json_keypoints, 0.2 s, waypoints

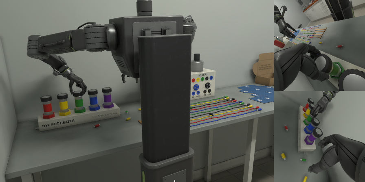R 408 -71 223, 0 0 -100, 65 76 0, 66, tips 12 0 105, 20 79 105, 6 79 105, -9 34 56, -18 33 50. L 492 235 179, 0 0 -100, 51 86 0, 56, tips 12 -5 104, 21 -73 105, 5 -74 105, -9 -35 47, -18 -35 43. Base. Camera -825 452 528, 88 -40 -27, -43 -90 -4
{"right": {"points": [408.3, -70.9, 342.8, 380.1, -103.3, 222.7, 436.4, -38.1, 222.9], "thumb": [12.4, 0.2, 104.7], "index": [19.9, 78.8, 105.2], "middle": [5.8, 79.1, 105.3], "ring": [-8.6, 34.3, 55.5], "little": [-17.9, 33.3, 49.7]}, "left": {"points": [492.8, 234.9, 299.1, 511.7, 267.5, 179.0, 473.0, 202.2, 179.2], "thumb": [12.1, -4.8, 104.5], "index": [20.6, -73.0, 105.2], "middle": [5.1, -73.7, 105.3], "ring": [-8.7, -35.4, 47.0], "little": [-18.2, -34.7, 42.6]}, "base": [0.0, 0.0, 0.000]}

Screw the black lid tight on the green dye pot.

{"right": {"points": [409.3, -70.3, 342.5, 380.6, -102.7, 222.5, 437.1, -37.5, 222.4], "thumb": [11.6, 0.1, 104.6], "index": [19.8, 78.6, 105.3], "middle": [5.7, 78.9, 105.3], "ring": [-8.7, 34.2, 54.8], "little": [-18.4, 33.3, 48.9]}, "left": {"points": [492.1, 236.1, 298.9, 497.7, 275.2, 178.8, 487.8, 196.1, 179.0], "thumb": [12.1, -3.1, 104.5], "index": [19.5, -76.0, 105.2], "middle": [5.1, -75.7, 105.3], "ring": [-8.4, -35.1, 47.2], "little": [-17.5, -33.8, 43.5]}, "base": [0.4, 0.1, -0.001]}
